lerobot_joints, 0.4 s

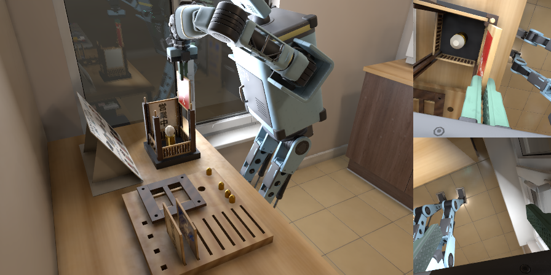R joints 107 93 -59 135 -67 111 -133, 258 -399 346, 0 0 -100, 0 -100 0, 110. L joints 141 9 -104 98 122 -79 -1, 389 -19 344, 1 0 -100, -99 -13 -1, 5. Torso joints 476. Base. Camera 673 1187 757, -26 -83 -49, -95 31 -1
{"right_j1.pos": 107.1, "right_j2.pos": 92.9, "right_j3.pos": -59.1, "right_j4.pos": 135.2, "right_j5.pos": -66.9, "right_j6.pos": 111.3, "right_j7.pos": -133.3, "right_grip.pos": 100, "left_j1.pos": 140.6, "left_j2.pos": 9.5, "left_j3.pos": -103.9, "left_j4.pos": 98.2, "left_j5.pos": 121.9, "left_j6.pos": -79.1, "left_j7.pos": -1.1, "left_grip.pos": 4, "t1.pos": 475.8, "forward.pos": 0.0, "left.pos": 0.0, "turn_left.pos": 0.0}

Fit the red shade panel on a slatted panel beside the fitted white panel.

{"right_j1.pos": 107.2, "right_j2.pos": 92.9, "right_j3.pos": -59.1, "right_j4.pos": 135.2, "right_j5.pos": -66.8, "right_j6.pos": 111.3, "right_j7.pos": -133.2, "right_grip.pos": 100, "left_j1.pos": 135.9, "left_j2.pos": 8.1, "left_j3.pos": -110.0, "left_j4.pos": 102.3, "left_j5.pos": 115.8, "left_j6.pos": -70.5, "left_j7.pos": 2.0, "left_grip.pos": 0, "t1.pos": 475.7, "forward.pos": 0.0, "left.pos": -0.1, "turn_left.pos": 0.0}
